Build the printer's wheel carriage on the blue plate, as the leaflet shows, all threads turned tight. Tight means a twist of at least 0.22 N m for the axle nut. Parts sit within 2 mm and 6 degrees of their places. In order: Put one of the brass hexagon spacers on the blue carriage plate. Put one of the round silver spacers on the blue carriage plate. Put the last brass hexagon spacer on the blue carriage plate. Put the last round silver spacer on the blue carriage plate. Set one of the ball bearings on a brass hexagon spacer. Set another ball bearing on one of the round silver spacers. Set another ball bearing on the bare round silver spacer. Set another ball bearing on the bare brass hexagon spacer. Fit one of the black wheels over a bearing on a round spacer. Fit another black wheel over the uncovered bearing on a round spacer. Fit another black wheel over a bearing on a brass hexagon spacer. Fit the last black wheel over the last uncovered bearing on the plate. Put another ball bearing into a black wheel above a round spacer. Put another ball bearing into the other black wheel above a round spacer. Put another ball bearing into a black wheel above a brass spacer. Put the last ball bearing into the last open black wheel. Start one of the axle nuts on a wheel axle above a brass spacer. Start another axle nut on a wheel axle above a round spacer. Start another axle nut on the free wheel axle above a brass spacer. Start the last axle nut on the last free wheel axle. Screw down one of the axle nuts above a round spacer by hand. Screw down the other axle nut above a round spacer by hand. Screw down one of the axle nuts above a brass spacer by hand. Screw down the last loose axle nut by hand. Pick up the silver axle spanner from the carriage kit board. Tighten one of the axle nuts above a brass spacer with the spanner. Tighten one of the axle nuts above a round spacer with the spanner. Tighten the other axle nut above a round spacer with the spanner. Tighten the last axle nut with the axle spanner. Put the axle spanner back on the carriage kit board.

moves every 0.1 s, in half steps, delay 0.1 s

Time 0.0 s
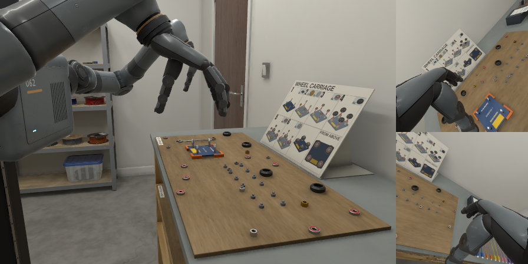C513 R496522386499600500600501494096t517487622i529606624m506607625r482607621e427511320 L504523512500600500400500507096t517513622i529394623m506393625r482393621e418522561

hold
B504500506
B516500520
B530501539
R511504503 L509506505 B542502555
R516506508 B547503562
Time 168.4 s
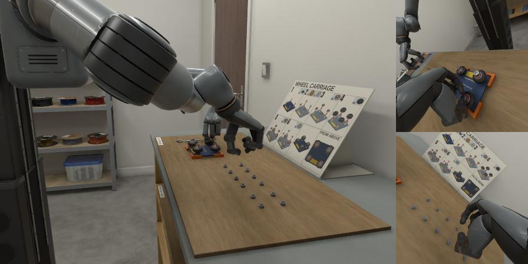C513 R530562437499600499593502537008t517529608i525564609m506543575r487540566e478500342 L513573522501600500509500600004t516468607i525442609m506455564r486457557e431508558

L497500505501388498500
L501500503501390498500i500498500m500500501
L500500500498392499500t500499500i500498500m500501505r500501505e414532491
L500498500498392499500t501499500m500501507e418562466
L499498502499390497500m500501507r500501505
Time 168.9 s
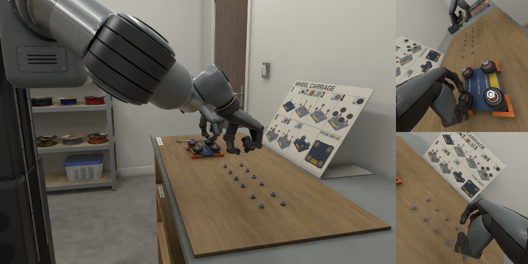C513 R530562437499600498593502538008t517529608i525564609m506543575r487540566e478500343 L513573524499600501420499560007t516470607i525438609m506456567r487458559e408514558

L499496502502390496500m500500506r500501505
R500500500 L497498501501386498500t500499500r500501505
L499498502503384499500
L497500501503384499500t500495500i500505500m500500502
L498500499503384499500t500496500m500500501
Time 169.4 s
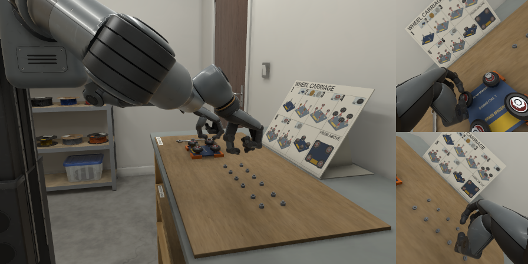C513 R529562437499600498593502538008t517529608i525564609m506543575r487540566e478500343 L512573524499600500407499463006t517469607i525438609m506456574r487460566e403536534

L498500499503410499500t500496500i499505500
L498500499502456501500t500502500i499506500
L498500499502488501500t501500499i500502498
Lt501497498i500504497m500500498r500500498
L498502499i500504496m500500497r500500497
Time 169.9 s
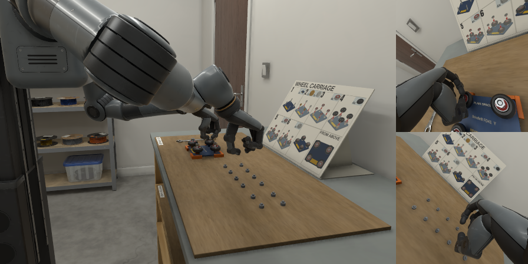C513 R530562437499600499593502538008t517529608i525564609m506543575r487540566e478500343 L512573524500600500437500422001t517468608i525443610m506457575r487460566e408541523

L500500500500526500500t501494498i500507497
L500502500500570500500m500500497r500500497
L499502502500600500500t501493498i499508497m500500497r500500497e457452595
L499502502500612500500t502492497i500508496m500500497
L501502503500614500500m500500497r500500497
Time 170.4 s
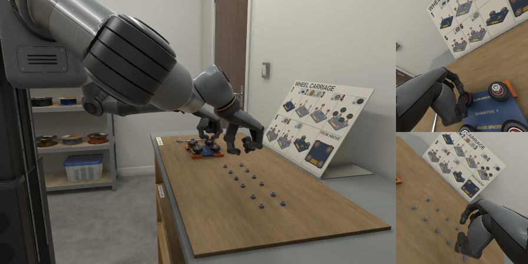C513 R530562437499600499593502538008t517529608i525564609m506543575r487540566e478500343 L512573524500600501410500455000t517467607i525443609m506456571r487459562e402536534

L502502501500614500500t502491496i499509495m500500497
L503502499500610500500
L504502500499606502500m500500497r500499498e557410571
L504502502499604502500
L504502502497604501500
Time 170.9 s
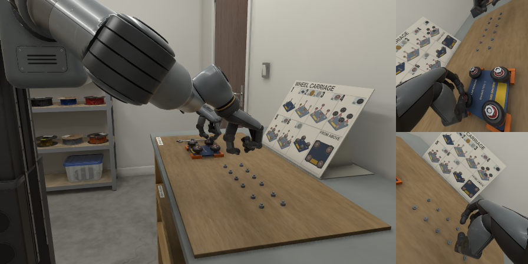C513 R529562437499600498593501538008t517529608i525564609m506543575r487540566e478500343 L512573524500600502416499553000t516467607i525444609m506456566r487459559e407513559

L504502500497606501500m500499498r500499498
L504502497498610499500
L504502497498614499500
L503502495500614500500
L503500495499600502500t502494498i500506497
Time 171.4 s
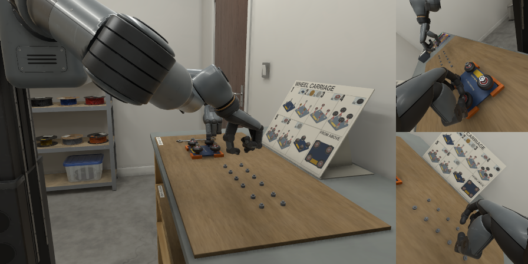C513 R529562437499600498593501538008t517529608i525564609m506543575r487540566e478500343 L512573523502600500499500600001t516467607i525444609m506455564r486458556e430508559

L504500493499560502500t500498499i500501499
R501500498 L504500493502508501500t500501500i500499500
L502502496502450501500t499502500i500498500
L500502500500408500500t499502500i500497500
L497500505500390500500t500503500i500497500
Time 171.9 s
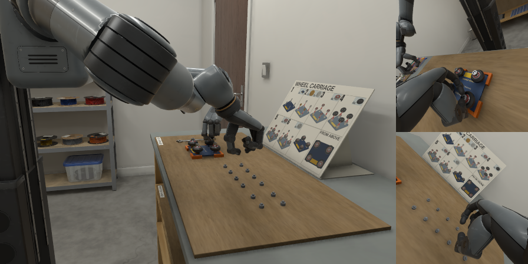C513 R530562437499600498593502538008t517529608i525564609m506543575r487540566e478500342 L513573522501600500530499595003t517468607i525443609m506455564r486458556e438508555

L497500505500386500500i500497500
R500500500 L500500504500388500500t501502500
L501500503499392497500t500499500i500498500m500501504r500501504e411516505
L500498500499392497500t500498500m500500506r500502506e413544481
R500500500 L498498499499392497500m500499507r500503507
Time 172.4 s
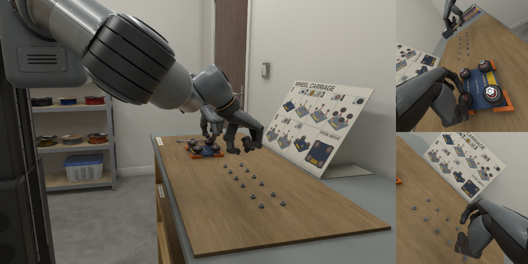C513 R529562437499600498593502538008t517529608i525564609m506543575r487540566e478500343 L513574524500600501435499576007t517471607i525439609m506456564r487458557e414509561

L499498502501390498500t501499500m500500506r500501506e439586431
L499498502501386498500m500501505r500500504
L498498504501384498500m500501504r500499503
L497498501503386499500t500498500i500503500
L497500501503384499500t500496500i500505500
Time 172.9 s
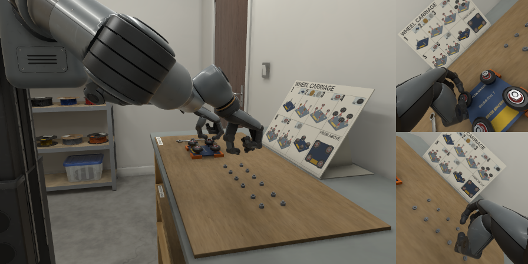C513 R529562437499600498593502538008t517529608i525564609m506543575r487540566e478500343 L512573524499600499403499474006t517469607i525438609m506456574r487460566e401535536

L498498499503392499500t500496500
L498500499503432499500t500496500i499505500
L498500499502474501500t500501500i500502499
Lt501497498i500505497m500500498r500500499
Lt501494496i499508494m500500497r500500497
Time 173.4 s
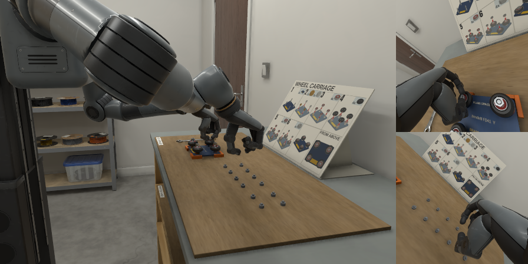C513 R530562437499600499593502538008t517529608i525564609m506543575r487540566e478500343 L512573524500600500436500423001t517466608i525442610m506456575r487460566e408541522

Lt501492496i499509495
Lt501491496i499510495m500500497r500500497
Lm500500497r500500497
L497500501500506500500t503491496m500500497
L499500502500540500500m500500497r500500497e477482544
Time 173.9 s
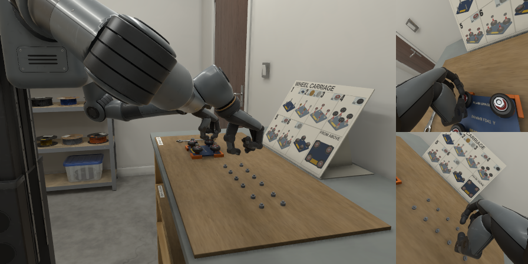C513 R530562437499600499593502538008t517529608i525564609m506543575r487540566e478500343 L512573524500600500436500423000t516466607i525443609m506456570r487459562e408541522

L498502504500578500500
L500502504500596500500m500500497r500500497
L501502503500600500500
L502502501500600500500m500500497r500499498
L502502501498598499500
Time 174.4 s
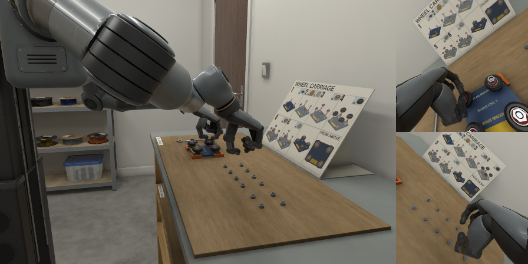C513 R529562437499600499593501538008t517529608i525564609m506543575r487540566e478500343 L512573524499600501403500478000t517467607i525443609m506456566r487459559e401532540

L504502502498598499500
L504502502500600500500m500499499r500499499
L504502500500600500500e563426552
L504502500498598499500
L504502500498598499500
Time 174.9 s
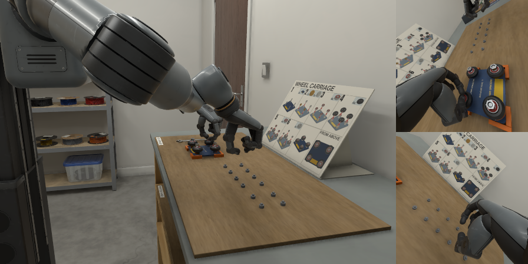C513 R529562437499600499593501538008t517529608i525564609m506543575r487540566e478500343 L512573524500600502423499564001t517467607i525443609m506455564r487458557e410511560

L504500497500600500500
L502500496499600502500
L502500496499594502500
L502500496497560501500
hold
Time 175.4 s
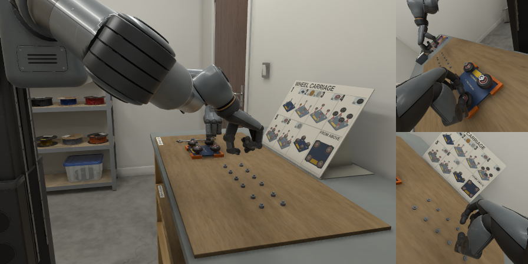C513 R529562437499600498593502538008t517529608i525564609m506543575r487540566e478500343 L513573523501600501501499600002t518467607i525443610m506455564r486458557e430508558

L501500498500504500500
hold
Lt500492497i499507496
Lt500497499i500502499
Lt500501500i500499500
L501498498t500502500i500498500
L501498498500494500500t500503500i500497500
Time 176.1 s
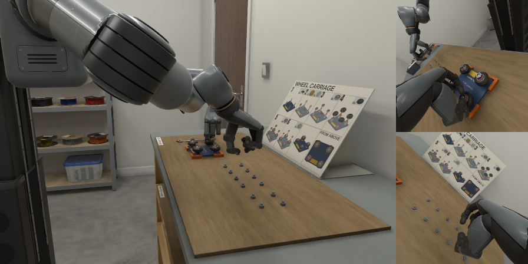C513 R529562437499600498593502538008t517529608i525564609m506543575r487540566e478500343 L513573523501600500511500599002t518468608i525443610m506455564r486458557e433508557

L500500500500454500500t500503500i500497500
L500502504500412500500t500503500i501495500m500501503r500501502
L498500508501392498500t499501500m500501505r500501505
L496498507501388498500t499500500i500497499m500500506r500502506
L496498503500392500500t499499500m500500506r500501506e419514503
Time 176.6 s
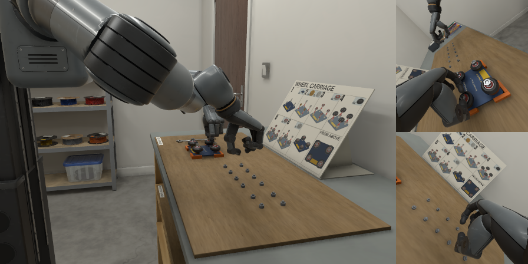C513 R530562437499600498593502538008t517529608i525564609m506543575r487540566e478500343 L513573524500600501459499591008t518471608i525437610m506456566r487459559e420508561

L501496498499398497500m500500506r500501505
L502480496499432497500
L502460496499470497500i500501500m500500503r500500502
L505460482501484498500
L509470462501478498500
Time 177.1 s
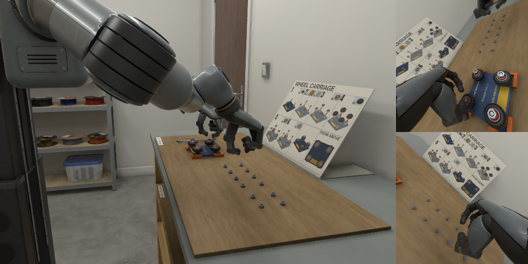C513 R530562437499600499593502538008t517529608i525564609m506543575r487540566e478500343 L513569523500600500409500542008t517471608i525436609m506456574r487460566e406512560

L511486445500468500500
L511500440500464500500
L511512440502464501500
L510518442502462501500
L507524461500464500500
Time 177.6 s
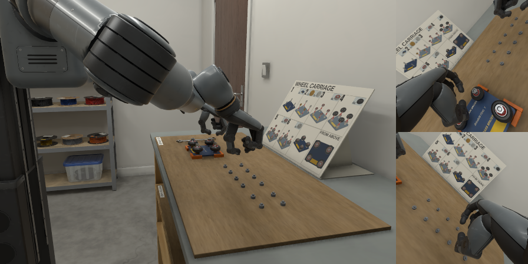C513 R530562437499600498593502538008t517529608i525564609m506543575r487540566e478500343 L516566510500600501401500515007t517471608i525437609m506456575r487460566e409524550

L503528481501468498500t500499500i500501500
L500524496501480498500t500496500i500505500
L500514500
Lt500496500i500505500
L500502500t500500499i500505500
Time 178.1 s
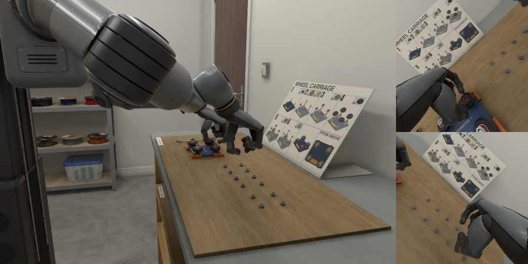C513 R529562437499600498593502538008t517529608i525564609m506543575r487540566e478500343 L517572505500600501400500492003t517468608i525441609m506456575r487460566e410532541

L500502500t500502500i500505500
Lt500501500i500501500
Lt501497499i500503498m500500499r500500499
Lm500500497r500500498
L498502499500502500500t501495498i500504498r500500497
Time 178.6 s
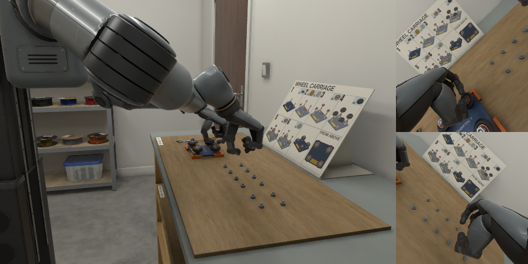C513 R530562437499600498593502538008t517529608i525564609m506543575r487540566e478500343 L517572505500600501400500493002t517468607i525445609m506456575r487460566e410532541

L500502500499538502500t500496499m500500497
L501502498499582502500m500500498r500499498
L501502498500606500500t501495499m500500498r500499498
L502502501500608500500
L502504501500608500500t502494498i500506497m500500497r500500498
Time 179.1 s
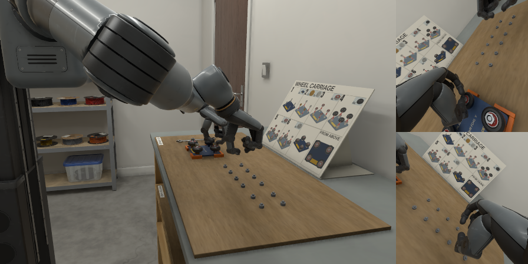C513 R529562437499600499593501538008t517529608i525564609m506543575r487540566e478500343 L517572504500600501409500541001t517468607i525444609m506456571r487459562e414521553

L502504501500606500500e576444520
L502504501500608500500t501493497i499507496m500500497r500499498
L501502498499612502500
L501502498497614501500t501492497i499508496m500499498r500499498
L501502498497614501500m500499498
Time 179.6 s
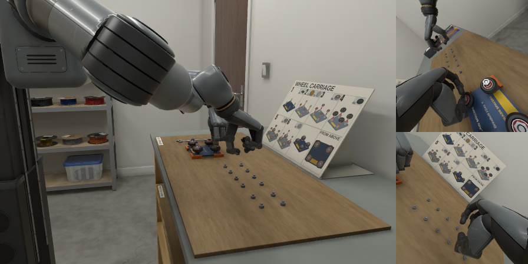C513 R529562437499600498593501538008t517529608i525564609m506543575r487540566e478500343 L517572503501600501495499600001t517467607i525444609m506456567r487458560e440507555

L501502498500586500500t501496499i500504498m500500499
L503502499500544500500t500501500i500500499m500501501r500500501
L503502499500484500500i500499500
L504502502500428500500t499502500i500498500
L502502505500398500500t500503500i500497500
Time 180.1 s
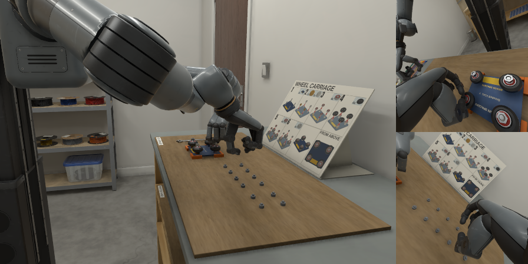C513 R530562437499600499593502538008t517529608i525564609m506543575r487540566e478500343 L518572503501600500530499596002t517468607i525443608m506456566r487458560e443507553

L499500506500388500500t500503500i500497500
L500498504500388500500t500501500i500498500
L502498501499390497500e411530510
L500498500499392497500t500499500e413556485
L499498502499394497500i500498500m500500504r500501503
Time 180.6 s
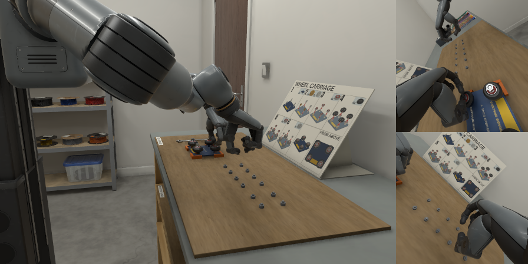C513 R529562437499600498593501538008t517529608i525564609m506543575r487540566e478500343 L517573504500600501442499582006t517470607i525440609m506456567r487458560e425510559

L499498502501392498500m500500506r500501504
L499498502501390498500m500500506r500501505
L499498502501386498500m500500504r500501504
L499498502503384499500m500500503r500501503
L497500501503386499500t501495500i500505500
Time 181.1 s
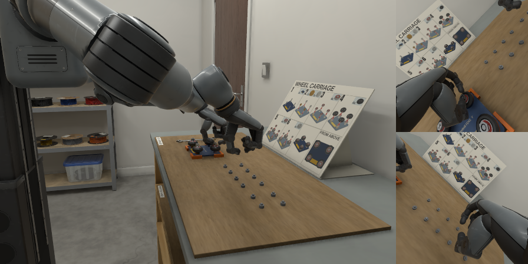C513 R529562437499600498593502538008t517529608i525564609m506543575r487540566e478500343 L517572505499600500401499484006t517470607i525438609m506457573r487459565e411535536

L496500500503386499500
L496498498503408499500t500501500
L499498497504450500500i500505500
Lt501500500i500502499
Lt501496499i500504498m500500498r500500498
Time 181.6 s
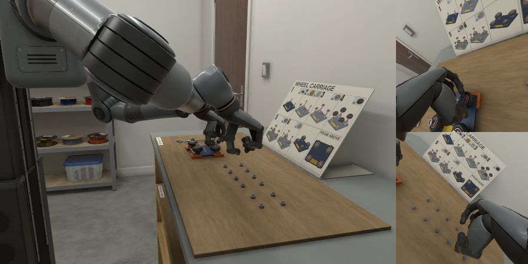C513 R530562437499600499593502538008t517529608i525564609m506543575r487540566e478500343 L516572505500600501438501422003t517469607i525443609m506457575r487460566e418542518

Lt501495498i500503497m500500497r500500497
L499500502500500500500t501493498i500505498
Li500506497m500500497r500500497
Lt501492498m500500497r500500497
L499502502500506500500t501491497i499507496m500500497
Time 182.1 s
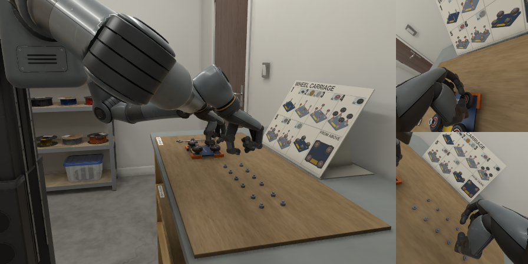C513 R529562437499600499593501538008t517529608i525564609m506543575r487540566e478500343 L516572505500600501438501422001t517468608i525444609m506456571r487460563e418542518

L499502502499542502500i499508496m500500497r500500497e481490544
L499502502499584502500t502490496i499508495m500500497
L501502503500608500500
L501504503498614499500i499509495m500500497r500499498e473442610
L502504501498614499500
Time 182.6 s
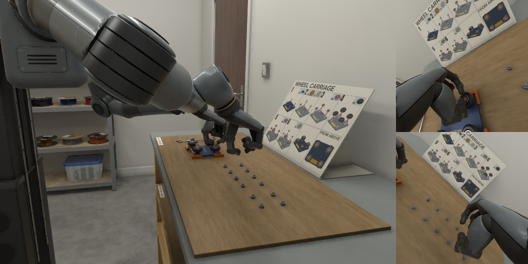C513 R529562437499600499593502538008t517529608i525564609m506543575r487540566e478500343 L516572505499600501407500463000t516467608i525444609m506456567r487460559e412537532

L502504501500612500500
L503504499500612500500m500499498r500499499
L502504501499608502500
L502504501499606502500e571422545
L504504502499606502500
